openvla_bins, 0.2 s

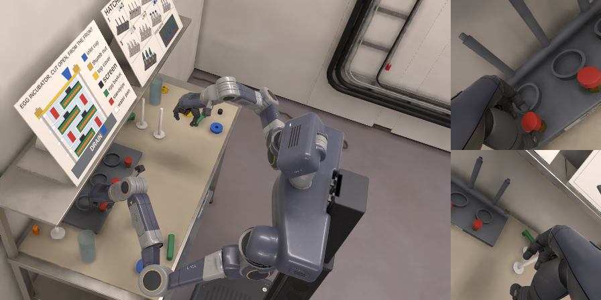R -148 -109 1705, -22 63 75, -92 -39 6, 25, tips 15 19 125, 15 75 125, 6 43 74, -10 40 66, -21 39 59. L -434 189 1642, -23 62 75, 90 42 -7, 18, tips 15 -24 124, 15 -70 126, 6 -43 74, -10 -40 66, -22 -39 59. Base. Camera 2344, 17 -64 -75

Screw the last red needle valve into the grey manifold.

128 128 128 128 128 128 68 128 128 128 128 128 128 128 128 128 128 128 128 128 128 128 128 129 128 128 128 128 46 128 128 128 128 128 128 128 128 128 128 128 128 128 128 128 128 128 128
